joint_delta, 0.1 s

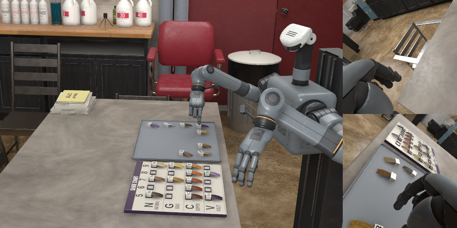R joints -29 53 46 126 106 -96 -54, 326 -426 837, 2 4 -100, 42 90 4, 22, tips 17 20 124, 26 73 125, 6 44 75, -13 40 66. L joints -11 82 35 134 64 -105 72, 434 442 1003, 0 0 -100, -71 -70 0, 96, tips 17 13 122, 29 -106 123, 6 -107 125, -18 -107 121. Torso joints 507. Base. Camera 944 1599 1633, -22 -91 -34, -97 22 2

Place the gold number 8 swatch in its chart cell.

R489481471497471517473499t500500500i499499500m500500499r500500500 B500500500
